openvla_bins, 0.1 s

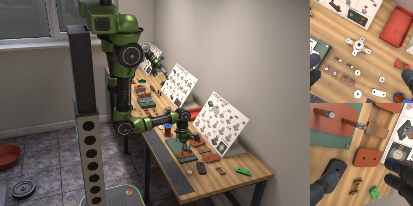R 233 257 1564, 53 60 60, 55 -78 30, 60, tips 0 -39 146, 12 38 147, -12 38 147. L 47 -203 1947, 32 69 65, 69 30 -66, 108, tips 0 63 145, 12 -62 147, -12 -62 147. Base. Camera 1074, 3 -88 -47

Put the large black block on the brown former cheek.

129 130 127 120 120 119 121 128 128 128 128 128 128 128 128 128 128 128 128 128 128 128 218 128 128 128 128 128 128 128 128 128 128 128 128
